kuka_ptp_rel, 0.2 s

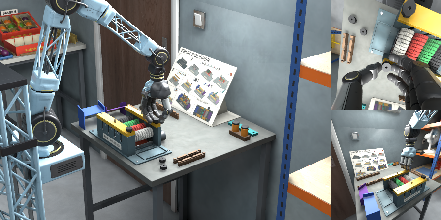R joints 16 9 3 123 -1 49 -116, 539 -116 141, -1 0 -100, -24 97 0, 21, tips 0 -22 175, 30 16 176, 0 23 178, -30 16 176. Torso joints 386. Base. Camera -761 -1802 1104, 57 72 -40, 78 -62 0

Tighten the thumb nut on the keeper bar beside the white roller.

PTP_REL {A1 -1.61, A2 0.17, A3 -1.85, A4 -0.26, A5 0.76, A6 0.43, A7 17.57}
GRIP(6.3)
